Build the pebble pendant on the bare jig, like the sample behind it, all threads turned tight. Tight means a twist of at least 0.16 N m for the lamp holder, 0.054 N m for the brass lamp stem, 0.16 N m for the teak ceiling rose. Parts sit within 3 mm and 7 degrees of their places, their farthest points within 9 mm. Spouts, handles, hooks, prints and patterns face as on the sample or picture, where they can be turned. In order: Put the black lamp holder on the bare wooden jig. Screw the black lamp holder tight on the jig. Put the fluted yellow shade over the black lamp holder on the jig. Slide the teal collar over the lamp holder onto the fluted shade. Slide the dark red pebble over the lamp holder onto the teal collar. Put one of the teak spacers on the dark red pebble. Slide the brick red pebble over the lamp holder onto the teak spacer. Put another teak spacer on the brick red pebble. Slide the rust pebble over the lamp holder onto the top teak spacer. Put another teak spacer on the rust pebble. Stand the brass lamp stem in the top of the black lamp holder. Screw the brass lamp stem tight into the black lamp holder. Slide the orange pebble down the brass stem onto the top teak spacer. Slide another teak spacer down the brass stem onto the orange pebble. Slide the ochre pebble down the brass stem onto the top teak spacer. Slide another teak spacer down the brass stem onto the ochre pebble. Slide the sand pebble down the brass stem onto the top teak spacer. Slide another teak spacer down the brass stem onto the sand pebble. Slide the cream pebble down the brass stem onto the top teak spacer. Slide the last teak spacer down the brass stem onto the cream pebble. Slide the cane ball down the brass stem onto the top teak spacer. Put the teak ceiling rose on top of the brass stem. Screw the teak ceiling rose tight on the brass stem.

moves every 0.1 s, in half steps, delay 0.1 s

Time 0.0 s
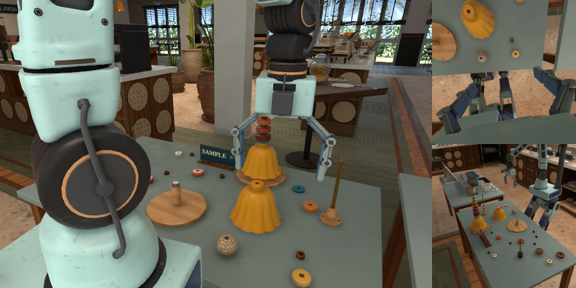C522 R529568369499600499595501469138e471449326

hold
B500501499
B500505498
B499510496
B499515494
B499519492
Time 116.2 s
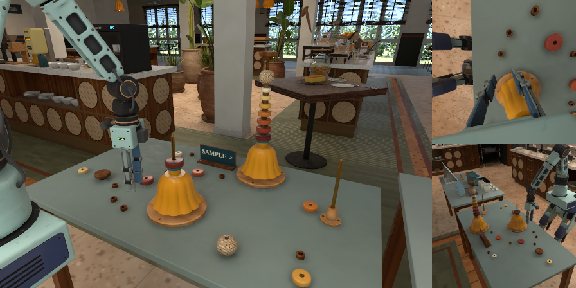C522 R434612433500600498513502599044e401470399

R459544511
R479528508
R493512505
R498504502
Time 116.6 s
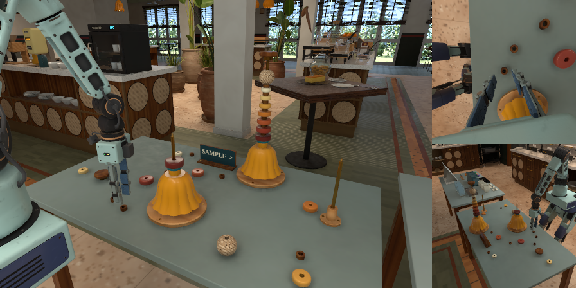C522 R426621435500600499513501599044e399473403

hold
hold
hold
R500510500
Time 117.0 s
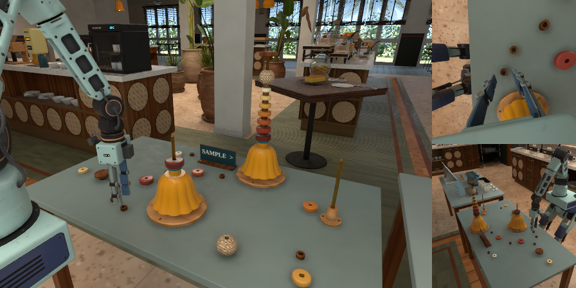C522 R426621435500600499513501599044e400474403

R500522500
R500534500
R500538500e509526525
R500532500
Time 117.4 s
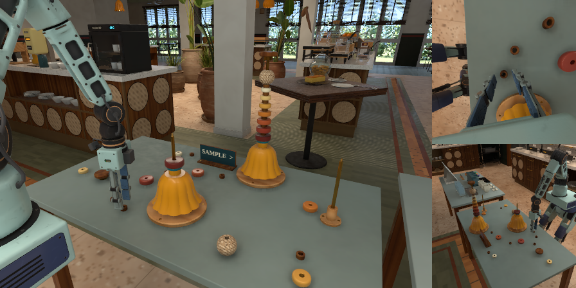C522 R426628435500600498513502599044e402478407

R500522500
hold
R500504500
hold
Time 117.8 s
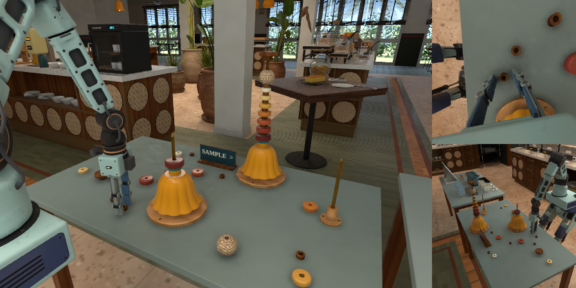C522 R426631435500600499513501599044e403480409

R500500500500500500467
hold
hold
hold
hold
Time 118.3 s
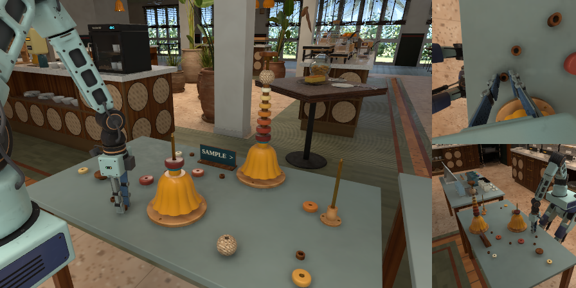C522 R426631435500600499513501599021e403480409

hold
hold
hold
R502484500
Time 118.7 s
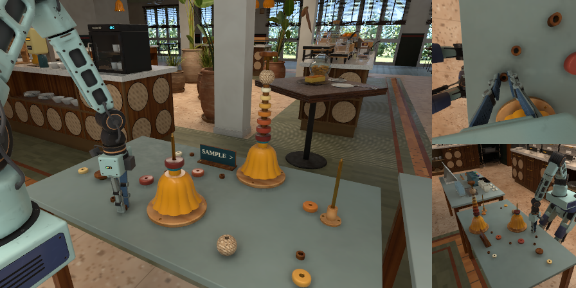C522 R426631435500600499513501599020e403480409

R504464500
R510432501
R520408500
R532390500e482444434
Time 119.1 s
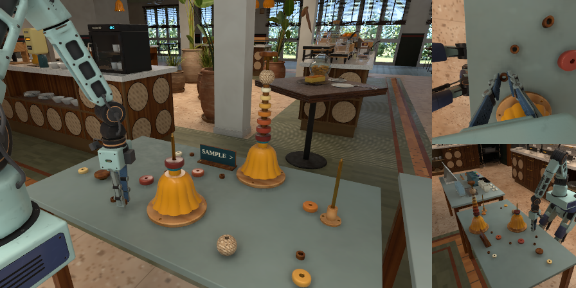C522 R428620435500600499513501599020e401471401

R545384503e490448433
R555388506e505456439
R565392505498498500500e514464446
R573398504e519472458
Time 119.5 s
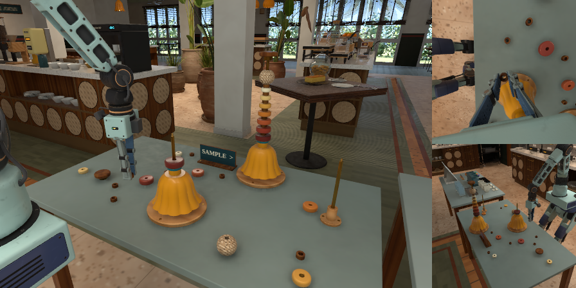C522 R438596436499600499513501599020e401462387

R579398505500498498500e524478465
R585402506e525484475
R587410504e526492485
R581424501e526498495
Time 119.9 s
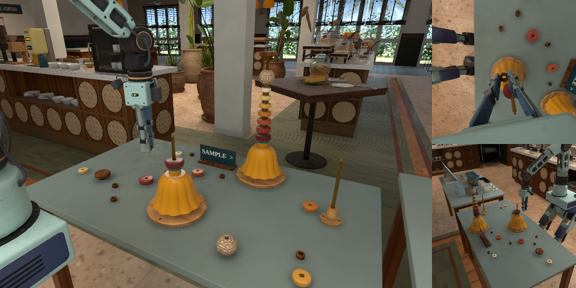C522 R454575437500600500511500599020e407458381

R568442498498498500500
R552464496
R534484494
R515494494
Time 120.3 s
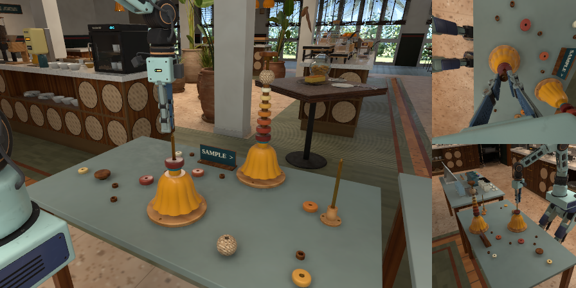C522 R467564437499600499511501599020e411458382

hold
hold
hold
hold
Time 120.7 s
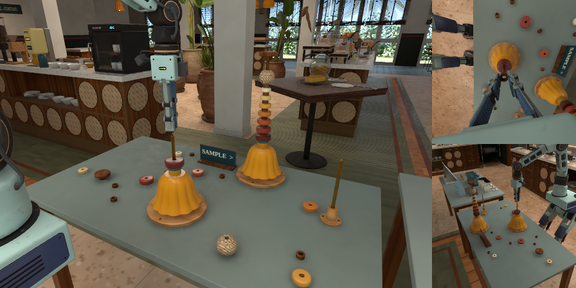C522 R468564436499600499511501599020e411458381

R500508500
R500516502
R500518502
R500514500
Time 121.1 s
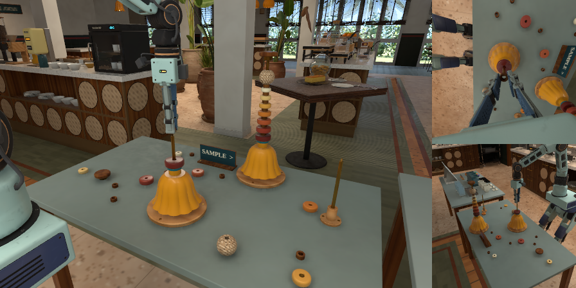C522 R469566437499600499511502599020e411459383

R500512498502500500500
R500514500
R500518500
R500526500
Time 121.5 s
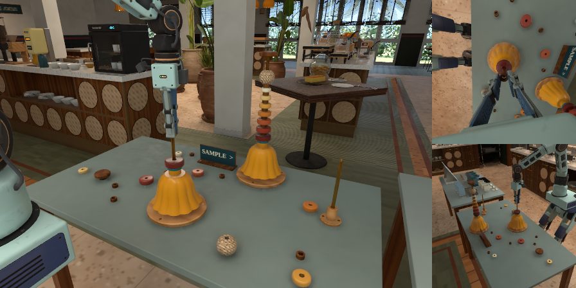C522 R469569436499600499511501599020e411459384

R500544500
R500560500e502520534
R500564502
R500558500
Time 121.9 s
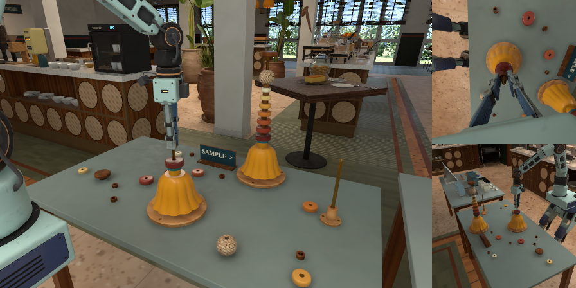C522 R468581436499600499511501599020e412463390

R500540500
R500524500
hold
hold
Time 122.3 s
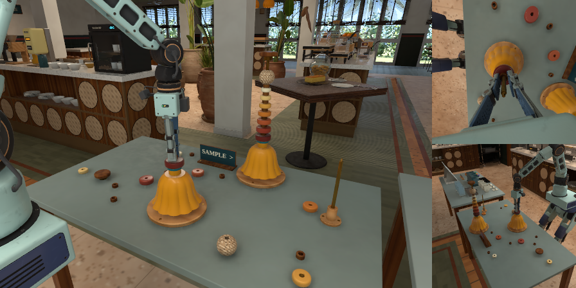C522 R468587436499600499511501599020e413465393

hold
R500500500500500500510
R500500500500500500508
hold
hold
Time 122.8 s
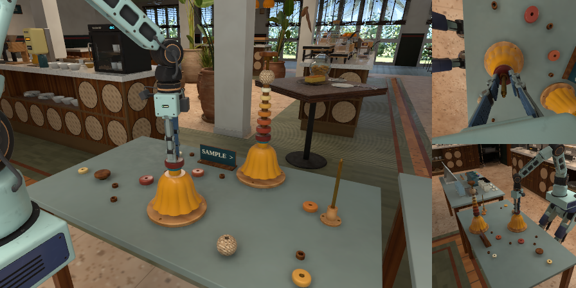C522 R468587436499600499511501599028e413465393

R494496503500500500513
R481490506
R462492520
R442502541500502504500
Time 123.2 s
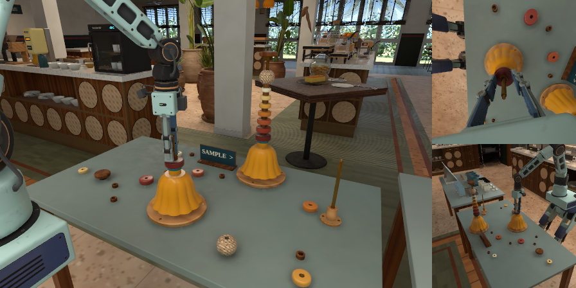C522 R464586438499600500511501599041e411464391

R433522564501504506500e476524533
R433544580501508510500e482540554
R435560588501508512524e493552563
R443568587501508512500e501560566
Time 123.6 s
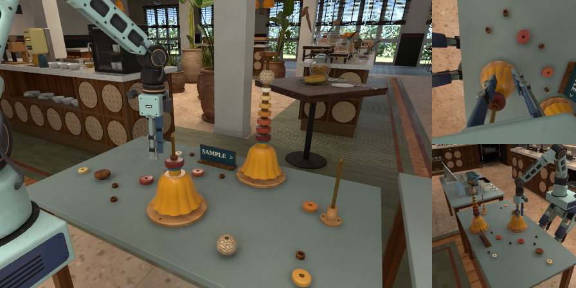C522 R450594454493600500515501599041e408472402

R449574584503508512535e505564564
R449580582503508512500e507568560
R454578576503508510500e506568554
R463568561505506507500e504558540
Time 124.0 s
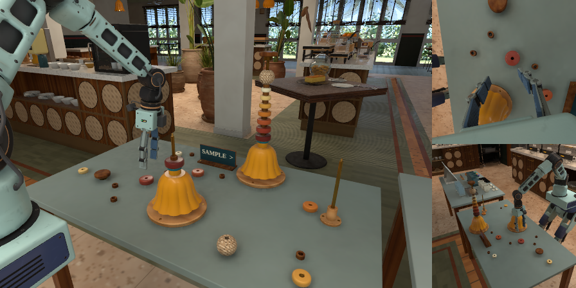C522 R439611471485599500521503598076e408487415

R471552546
R479536529
R488518515502502502500
R497508506
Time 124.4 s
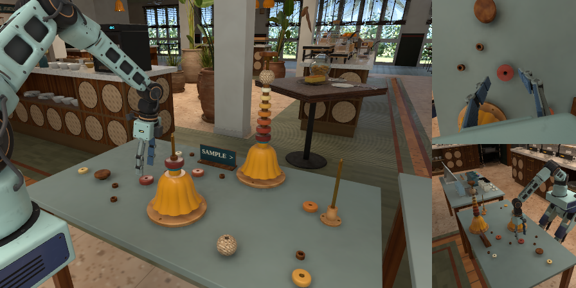C522 R434619478483599502523502597076e408494420

hold
hold
hold
hold
R500512500
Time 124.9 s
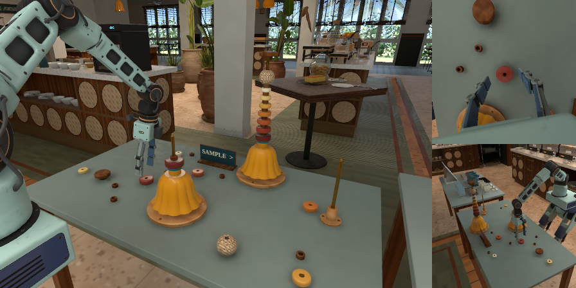C522 R434619478483599503523501597076e409494420

R500526500
R500540500
R500546500
R500538500
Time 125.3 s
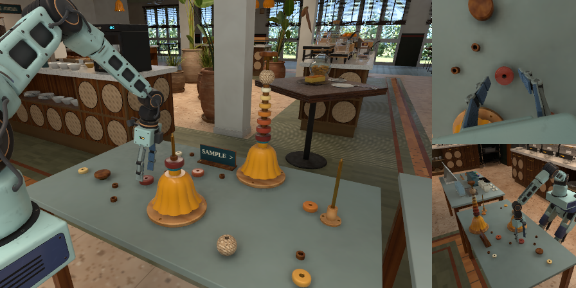C522 R434627478483599503523501597076e410499422

R500524500
R500510500
hold
hold
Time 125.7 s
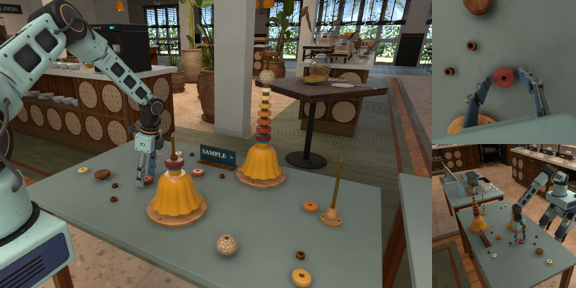C522 R434630478483598503523501597076e411501423

R502500498500500500467
hold
R500500500
hold
hold
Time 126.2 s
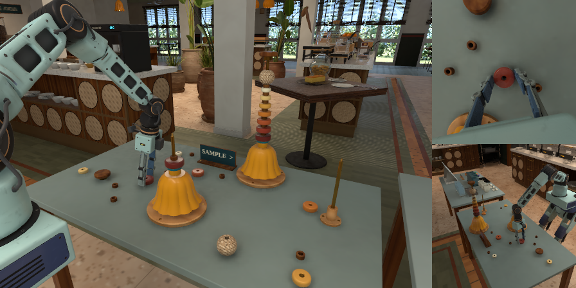C522 R434630478483598503523501597054e411501423

hold
hold
hold
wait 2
R502486498
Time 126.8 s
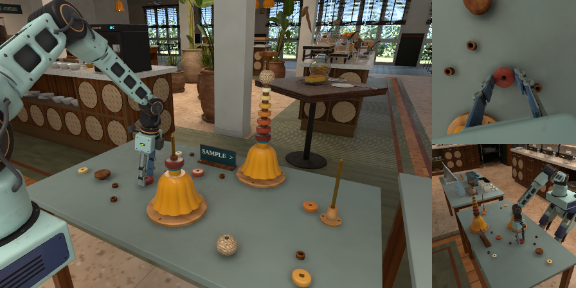C522 R434630478483598503523501597053e411500423

R505468491e491478489
R512440483
R517416476500498500500
R529400469
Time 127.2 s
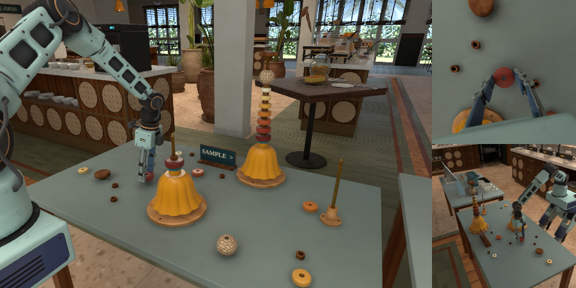C522 R436621476483599503523501597053e410492418

R536394460e503432453
R541396457e505438453
R543398455498498500500e509442451
R549400452e512446448
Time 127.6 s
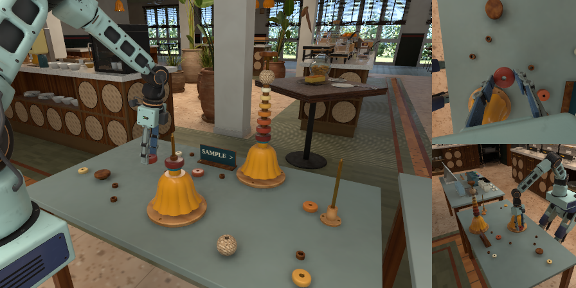C522 R444598467483599504522500598053e411477407

R552402448e514450448
R552408446498498500500e514456450
R554410442e516460448
R557418437e516464450
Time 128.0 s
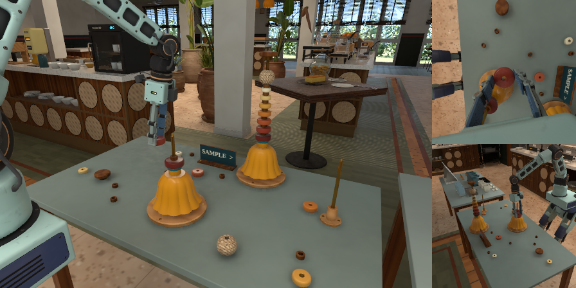C522 R455577456483599503521500598053e414467395

R557428433e517468452
R551446432500498500500e515474458
R539466437
R525486455
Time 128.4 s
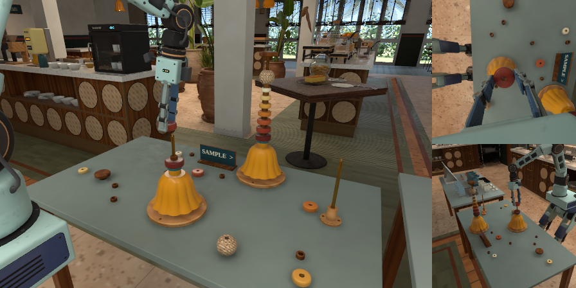C522 R466564442483598503520500598053e417460385

R515496470498500500500
R506502485
hold
hold
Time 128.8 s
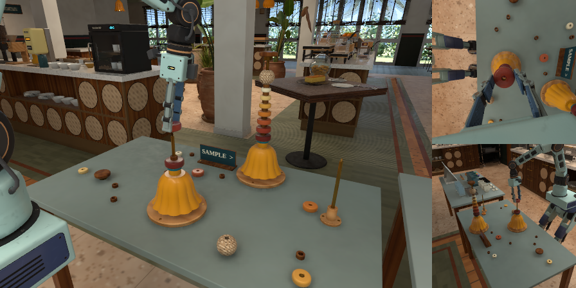C522 R469563436483598503520501598053e418459383

hold
hold
R500508500
R500514500
R500516502
